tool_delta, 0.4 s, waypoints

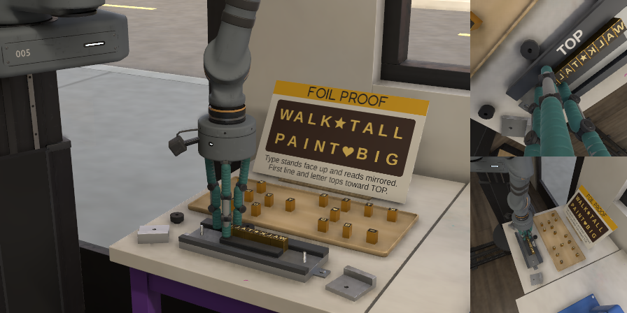R -19 549 1175, -1 100 1, 85 2 -53, 27. Camera 587, 0 34 94, 100 1 0

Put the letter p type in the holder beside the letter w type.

R501500490500500499500
